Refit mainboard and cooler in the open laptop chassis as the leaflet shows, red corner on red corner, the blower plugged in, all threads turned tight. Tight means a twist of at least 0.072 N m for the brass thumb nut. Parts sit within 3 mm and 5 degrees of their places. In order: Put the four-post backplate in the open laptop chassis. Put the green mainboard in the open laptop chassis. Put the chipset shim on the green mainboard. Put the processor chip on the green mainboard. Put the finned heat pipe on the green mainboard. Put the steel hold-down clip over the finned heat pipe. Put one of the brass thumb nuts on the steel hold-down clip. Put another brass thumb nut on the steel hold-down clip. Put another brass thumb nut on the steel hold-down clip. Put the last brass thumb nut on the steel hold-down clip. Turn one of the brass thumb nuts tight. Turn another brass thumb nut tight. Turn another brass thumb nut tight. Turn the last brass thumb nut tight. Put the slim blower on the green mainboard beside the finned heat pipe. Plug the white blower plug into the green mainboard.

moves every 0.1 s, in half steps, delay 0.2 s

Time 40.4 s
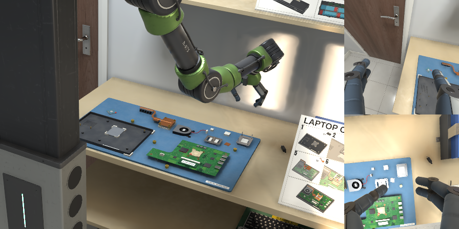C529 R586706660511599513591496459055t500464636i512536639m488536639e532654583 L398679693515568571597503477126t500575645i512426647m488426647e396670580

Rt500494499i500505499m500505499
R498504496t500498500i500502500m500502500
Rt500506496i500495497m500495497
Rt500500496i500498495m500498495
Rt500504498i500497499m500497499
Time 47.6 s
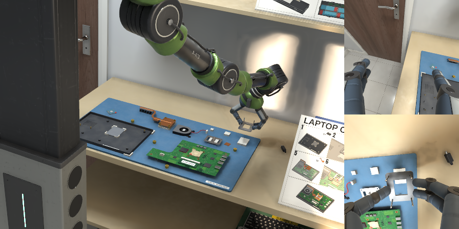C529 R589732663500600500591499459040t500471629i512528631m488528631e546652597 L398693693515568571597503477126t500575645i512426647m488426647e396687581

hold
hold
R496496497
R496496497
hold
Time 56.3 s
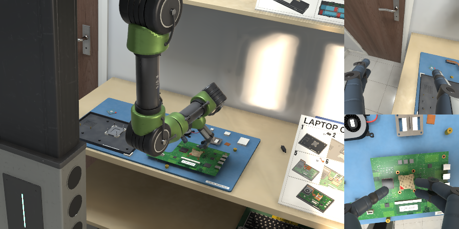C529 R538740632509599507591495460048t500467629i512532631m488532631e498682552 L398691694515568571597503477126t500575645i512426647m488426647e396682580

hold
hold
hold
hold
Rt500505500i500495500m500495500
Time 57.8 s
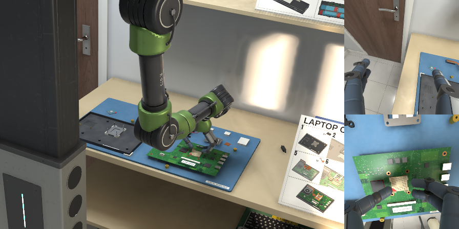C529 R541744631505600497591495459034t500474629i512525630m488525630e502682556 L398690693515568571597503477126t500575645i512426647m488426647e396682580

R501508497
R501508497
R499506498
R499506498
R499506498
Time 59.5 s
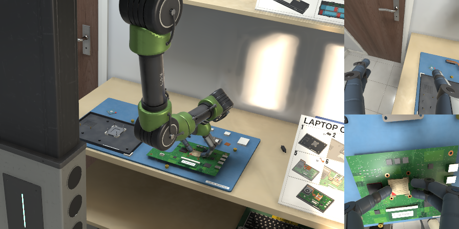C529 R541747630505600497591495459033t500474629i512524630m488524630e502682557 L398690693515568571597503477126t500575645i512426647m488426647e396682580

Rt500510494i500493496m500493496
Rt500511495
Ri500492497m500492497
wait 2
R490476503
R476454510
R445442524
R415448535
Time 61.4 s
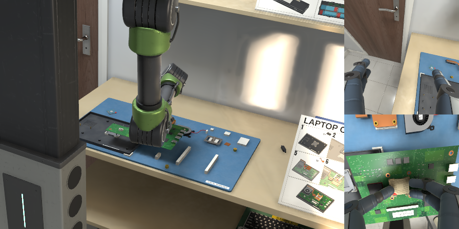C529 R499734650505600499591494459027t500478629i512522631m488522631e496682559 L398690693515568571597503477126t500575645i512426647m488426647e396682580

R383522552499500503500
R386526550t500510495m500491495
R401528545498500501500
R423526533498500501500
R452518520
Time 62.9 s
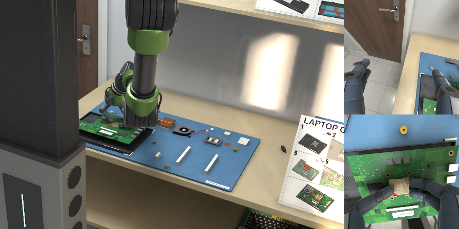C529 R463743666505600496591494460027t500478629i512521631m488521631e489677576 L398691693515568571597502477126t500575645i512426647m488426647e396682580

R499510498
R499510498
R499508498
R501508497
R501508497
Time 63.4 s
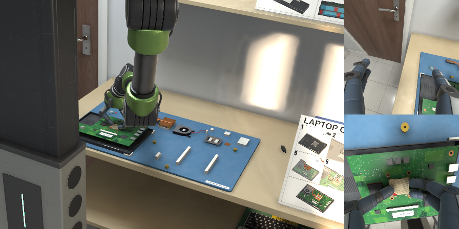C529 R463745666505600496591494460027t500478629i512521631m488521631e489677577 L398691693515568571597503477126t500575645i512426647m488426647e396682580

R501510497
R501510497
R501510497
R501510497
hold
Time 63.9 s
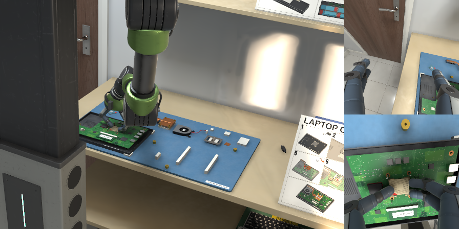C529 R463747666505600496591494460027t500478629i512521631m488521631e489677577 L398691693515568571597503477126t500575645i512426647m488426647e396682580

R502504499
hold
hold
R501498497
hold
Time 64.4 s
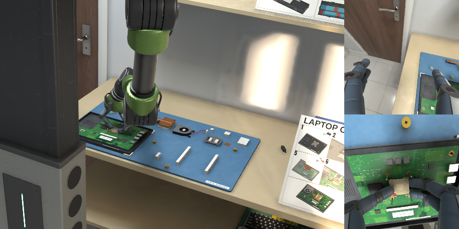C529 R463749666505600496591494460027t500478629i512521631m488521631e489677577 L398690693515568571597503477126t500575645i512426647m488426647e396682580

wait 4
Rt500506497i500494497m500494497
Rt500502499i500499499m500498499
Rt500499500i500501500m500501500
Rt500497500i500503500m500503500
Rt500496500i500504500m500504500
hold
hold
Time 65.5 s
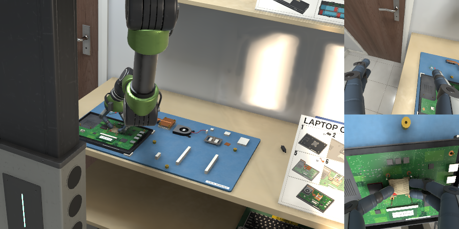C529 R463749666505600496591494460028t500477629i512522630m488522631e489677577 L398691693515568571597503477126t500575645i512426647m488426647e396682580

hold
R504492498503502501500
R510470497508504503500
R527450495521510505500
R562440488548522511500
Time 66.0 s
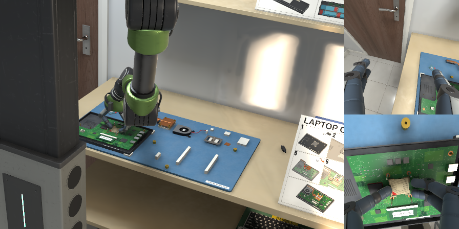C529 R463748666505600496591494459035t500473629i512525631m488525631e489677577 L398691693515568571597502477126t500575645i512426647m488426647e396682580

R598442480572536517500
R628444476586548518500
R645446476587556516500
R654454479577560509500
R660464482563562508500
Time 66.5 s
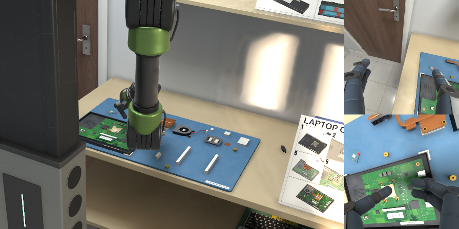C529 R479736665499593536580523445035t500473629i512525631m488525631e494682553 L398690693515568571597502477126t500575645i512426647m488426647e396682580

R661474484547564507500
R663484485533564507500
R662494486516564510500
R662504486503562514500
R660514487491560521500
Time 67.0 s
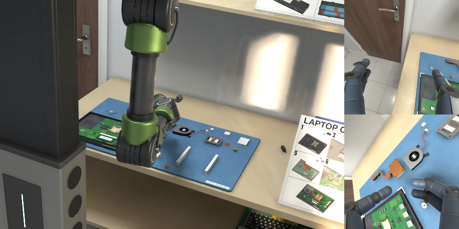C529 R512729662517573566549551430035t500473629i512525631m488525631e490682532 L398691693515568571597503477126t500575645i512426647m488426647e396682580

R659522489478560527500
R656530493468560535500
R655540494459558542500
R652550493451558548500
R645554492445556554500
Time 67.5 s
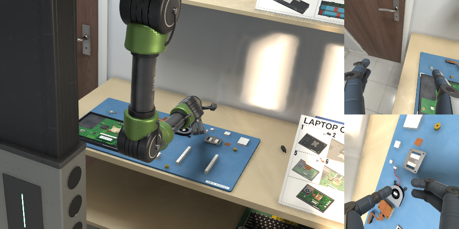C529 R545734660527584547506547412035t500473629i512525631m488525631e491682541 L398690693515568571597503477126t500575645i512426647m488426647e396682580

R622546491450548546500
R590534491460536536500
R550520492475520522500
hold
hold
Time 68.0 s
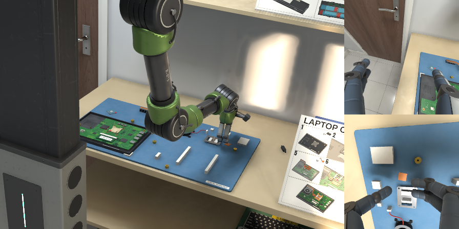C529 R570744658505599510465511407035t500473629i512525631m488525631e509679566 L398691694515568571597503477126t500575645i512426647m488426647e396682580

hold
hold
hold
hold
R500500500t500505500i500495500m500495499
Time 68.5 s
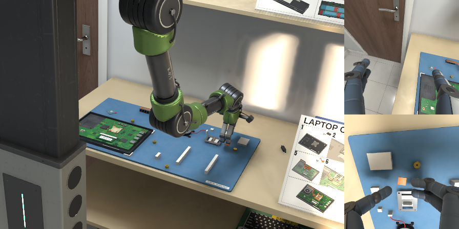C529 R572745657502600506463507407035t500473629i512525631m488525631e512678570 L398690693515568571597503477126t500575645i512426647m488426647e396682580

R499502498
R499508498i500495500m500495500
R498510496500502500500t500501500i500499500m500499500
R499512498t500503499i500498499m500498499
R499512498t500502500i500498500m500498500
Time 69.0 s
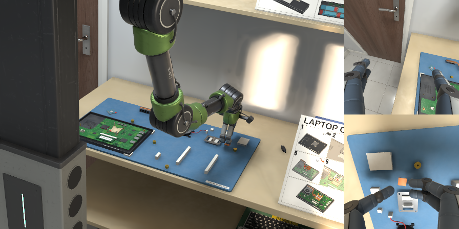C529 R572746657502600506463507407026t500478629i512521630m488521630e512678570 L398690693515568571597503477126t500575645i512426647m488426647e396682580

R499512498t500503499i500497499m500497499
R497512499t500507497i500495498m500495498
R499510498t500501500i500499500m500499500
R499510498501502497500t500504499i500497500m500497500
R499508498t500497503i500502502m500502502
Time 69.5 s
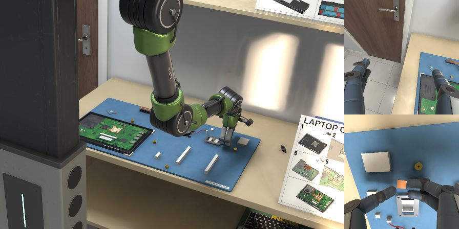C529 R572749657502600506462506408017t500483627i512517629m488517629e512677570 L398690693515568571597503477126t500575645i512426647m488426647e396682580

R499508498t500497502
R499506498500500500500i500502501
R499504498
R499504498
R499504498
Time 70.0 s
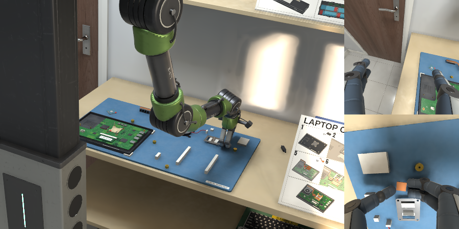C529 R572751657503600506462507408020t500481630i512518631m488518631e512677570 L398690693515568571597503477126t500575645i512426647m488426647e396682580

R499506498
R499506498
R499498498
hold
hold
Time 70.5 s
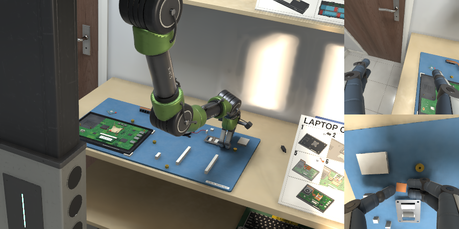C529 R572752657503600506462507408021t500480630i512518630m488518630e513677570 L398690693515568571597503477126t500575645i512426647m488426647e396682580

hold
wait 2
Rt500503500i500497500m500497500
Rt500505500i500495500m500495500
Rt500505500i500495500m500495500
Rt500505500i500495500m500495500
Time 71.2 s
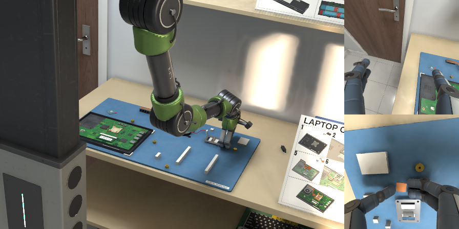C529 R572751657503600506462507408020t500481630i512518631m488518631e512677570 L398690693515568571597503477126t500575645i512426647m488426647e396682580

Rt500505500i500495500m500495500
Rt500505500i500495500m500495500
Rt500502498i500499499m500499499
R499502498t500503497i500498498m500498498
hold
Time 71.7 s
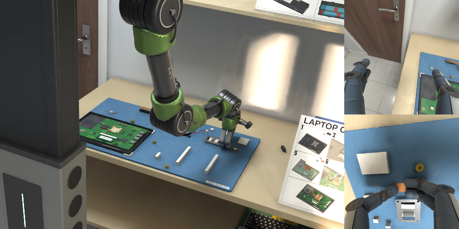C529 R572751657503600506462507408010t500486631i512513632m488513632e512677570 L398690693515568571597503477126t500575645i512426647m488426647e396682580

hold
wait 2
R490476498502496499500
R476452501506492495500
R437436506514478488500
R397436506523464479500
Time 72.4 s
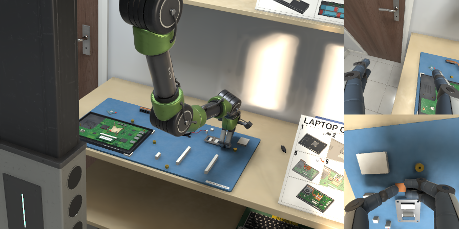C529 R571751657503600506462507408010t500486630i512513631m488513631e512678570 L398690693515568571597503477126t500575645i512426647m488426647e396682580

R369442508528454476500
R353448509528448476500
R350458511526446480500
R346466512522444482500
R347474514518444486500
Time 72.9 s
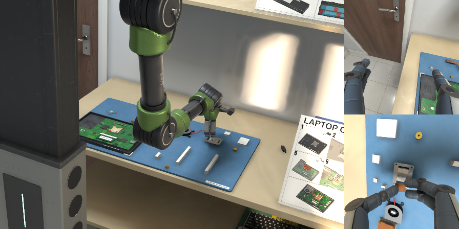C529 R552738660513597523488524404010t500486630i512513631m488513631e499682555 L398690693515568571597503477126t500575645i512426647m488426647e396682580

R345480515515444490500
R345488515510442493500
R345494515504442495500
R345502515499442498500
R346508517493442499500
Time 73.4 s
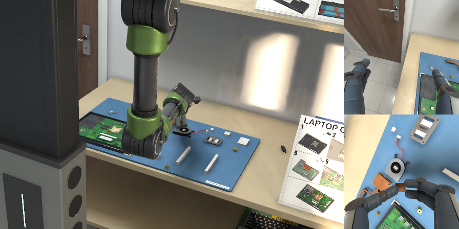C529 R520733663511591539529535411010t500486630i512513631m488513631e493683544 L398690693515568571597503477126t500575645i512426647m488426647e396682580

R346516517487442500500
R345518518481442499500
R345524518474442498500
R347528519470442495500
R350532520465442493500
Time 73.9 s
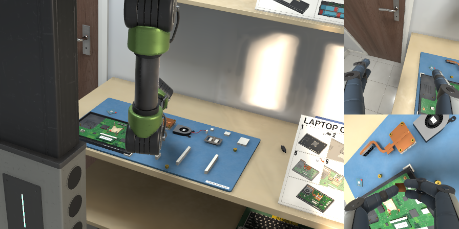C529 R487735667497594535563529428010t500486630i512513631m488513631e494683549 L398690693515568571597503477126t500575645i512426647m488426647e396682580

R358536518461446491500
R386536514467458493500
R421534508477470494500
R458524502487484498500
R483512498495492498500
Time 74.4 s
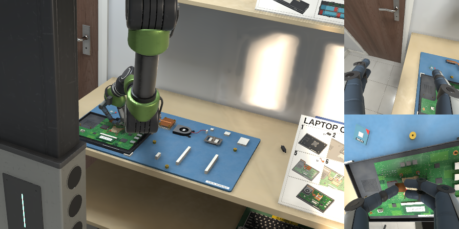C529 R457742671493599509588511453010t500486630i512513631m488513631e490678573 L398691693515568571597503477126t500575645i512426647m488426647e396682580

hold
hold
hold
R500498500
hold
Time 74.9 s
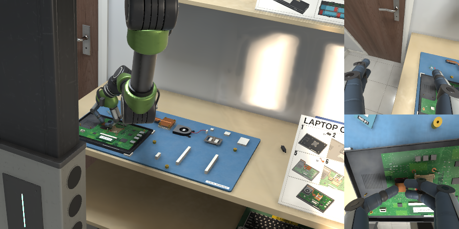C529 R452746671494600503591506460010t500486630i512513631m488513631e487676579 L398690693515568571597503477126t500575645i512426647m488426647e396682580

hold
R501502497
R503506496
R503510496499500498500
R504510498
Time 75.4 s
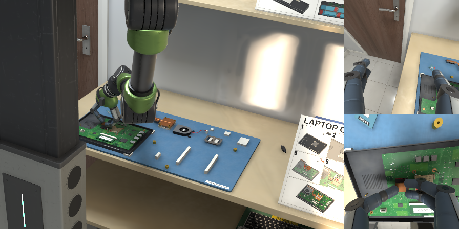C529 R451746672494600503591506460010t500486630i512513631m488513631e487676579 L398691693515568571597502477126t500575645i512426647m488426647e396682580

R502510499
R501510497
R501510497
R501508497
hold
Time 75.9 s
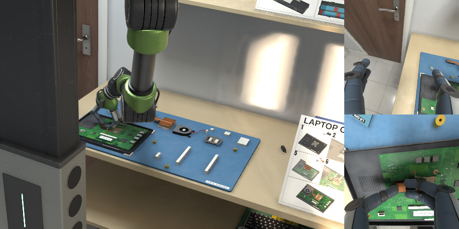C529 R452748672495600502591505460010t500486630i512513631m488513631e487676580 L398691693515568571597503477126t500575645i512426647m488426647e396682580

R501498497
hold
hold
hold
hold
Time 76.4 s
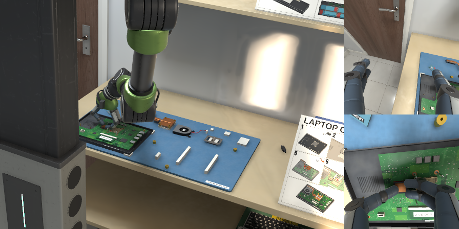C529 R452749672495600502591506460010t500486629i512513631m488513631e487676580 L398691693515568571597503477126t500575645i512426647m488426647e396682580

hold
Rm500498499 Lt500497500i500504500m500504500
Rt500501500i500499500m500499500 Lt500488500i500512500m500512500
Rt500499500i500501500m500501500 Lt500488500i500512500m500512500
Rt500498500i500502500m500502500 Lt500489500i500511500m500511500
Rt500497500i500503500m500503500 Lt500489500i500511500m500511500
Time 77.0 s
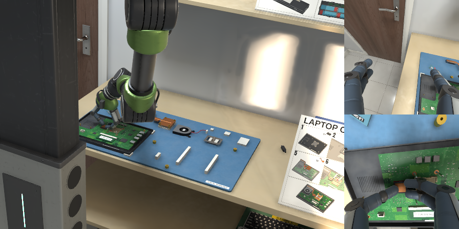C529 R452748672495600502591505460010t500486629i512513631m488513631e487676580 L398691693515568571597503477117t500568646i512434647m488434647e396682580

Lt500489500i500511500m500511500
Lt500489500i500511500m500511500
Lt500489500i500511500m500511500
Lt500489500i500511500m500511500
Lt500489500i500511500m500511500
